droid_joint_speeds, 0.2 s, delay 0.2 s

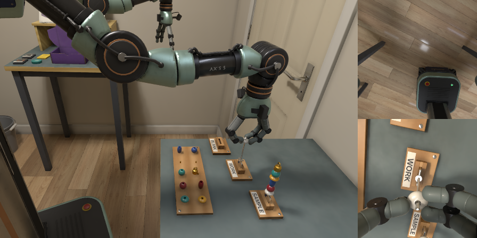R joints 38 25 53 20 -95 -5, 577 -462 111, -2 1 -100, 98 -17 -2, 11, tips 0 -16 129, 12 13 131, -12 11 131. L joints 52 0 53 0 -105 90, 657 237 208, 0 0 -100, 0 -100 0, 126, tips 0 75 145, 12 -74 147, -12 -74 147. Torso joints 864. Base. Camera 154 -836 502, 42 74 -52, 88 -46 4

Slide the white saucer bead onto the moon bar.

[0.10, -0.07, -0.49, -0.07, 0.39, -0.10, 1.00, 0.000, 0.000, 0.000, 0.000, 0.000, 0.000, 0.000, 0.000, 0.000, -0.01, 0.00, 0.02, 0.00, -0.01, 0.00, 0.00, 0.000, 0.000, 0.000, 0.000, 0.000, 0.000, 0.000, 0.000, 0.000, 0.000, 0.000, 0.000, 0.00]
